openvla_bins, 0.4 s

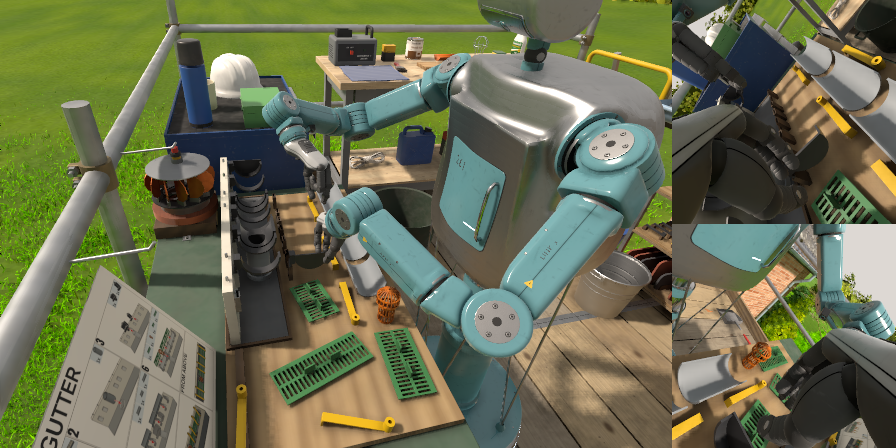R -43 -67 949, 5 92 39, 63 28 -73, 17, tips 15 24 125, 15 69 126, 6 44 74. L -25 65 882, -23 78 58, 31 62 -72, 17, tips 15 -30 125, 23 -63 125, 6 -63 125. Base. Camera 1456, 4 -82 -57

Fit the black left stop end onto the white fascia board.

149 116 146 128 123 111 45 128 128 128 128 128 128 128 128 128 98 111 171 108 130 144 44 128 128 128 128 128 128 128 128 128 128 128 128
